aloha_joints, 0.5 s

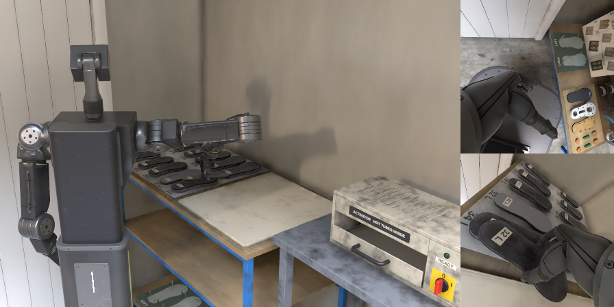R joints 47 102 -70 128 80 -37 13, 360 -362 906, -14 3 -99, 93 34 -12, 39, tips 13 3 105, 12 72 106, 5 38 53, -8 35 47, -18 34 43. L joints -21 3 -26 55 64 -13 31, 155 11 471, -3 -88 -48, -53 -39 75, 81, tips 13 10 103, 18 -89 104, 3 -90 105, -10 -90 102, -24 -88 86. Torso joints 714. Base. Camera -1740 -425 1804, 93 -2 -36, -2 -100 0
[-0.371, 0.058, -0.450, 0.957, 1.110, -0.225, 0.533, 1.00, 0.013, 0.010, 0.103, 0.018, -0.089, 0.104, 0.003, -0.090, 0.105, -0.010, -0.090, 0.102, -0.024, -0.088, 0.086, 0.817, 1.779, -1.216, 2.241, 1.395, -0.654, 0.220, 0.49, 0.013, 0.003, 0.105, 0.012, 0.072, 0.106, 0.005, 0.038, 0.053, -0.008, 0.035, 0.047, -0.018, 0.034, 0.043, 0.714, 0.000, 0.000, 0.000]

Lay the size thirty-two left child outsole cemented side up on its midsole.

[-0.371, 0.058, -0.451, 0.956, 1.112, -0.224, 0.532, 1.00, 0.013, 0.010, 0.103, 0.018, -0.089, 0.104, 0.003, -0.090, 0.105, -0.011, -0.090, 0.102, -0.024, -0.088, 0.086, 0.804, 1.728, -1.233, 2.248, 1.532, -0.502, -0.112, 0.30, 0.014, 0.023, 0.104, 0.014, 0.054, 0.104, 0.005, 0.038, 0.052, -0.008, 0.035, 0.047, -0.018, 0.034, 0.043, 0.714, 0.000, 0.000, 0.000]
